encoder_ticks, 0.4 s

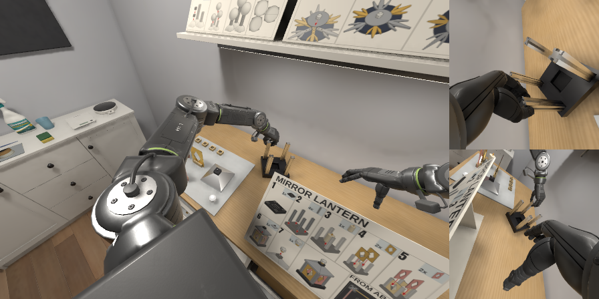R joints 95 23 -102 75 118 -50 -37, 579 0 241, 0 0 -100, 20 98 0, 81, tips 13 -10 103, 18 89 104, 3 90 105, -11 90 102, -24 88 86. L joints 86 55 -108 68 110 -30 -51, 643 376 142, 23 23 -95, -68 73 2, 13, tips 12 -25 104, 17 -51 106, 3 -52 105, -11 -46 103, -23 -47 92. Torso joints 830. Base. Head 52 44. Camera 107 66 654, 45 57 -69, 78 -62 0
3127,2309,890,2898,3392,1479,1633,81,13,-10,103,18,89,104,3,90,105,-11,90,102,-24,88,86,3029,2671,814,2823,3303,1703,1469,13,12,-25,104,17,-51,106,3,-52,105,-11,-46,103,-23,-47,92,830,0,0,2048,2635,2544

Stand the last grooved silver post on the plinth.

3127,2309,890,2898,3392,1479,1632,81,13,-10,103,18,89,104,3,90,105,-11,90,102,-24,88,86,3028,2670,814,2822,3303,1704,1470,19,12,-23,104,17,-54,105,3,-55,105,-11,-49,103,-23,-51,92,830,0,0,2048,2635,2544
